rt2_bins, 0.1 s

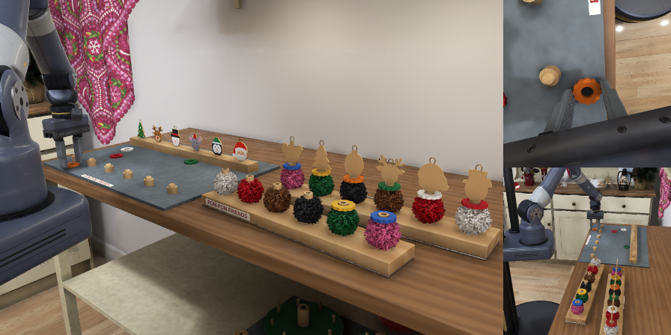R 452 270 27, -1 0 -100, -100 9 1, 38. Base. Camera -386 -686 348, 86 42 -29, 43 -90 -3

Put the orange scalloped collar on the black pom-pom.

0 127 127 135 128 128 128 178 128 128 128
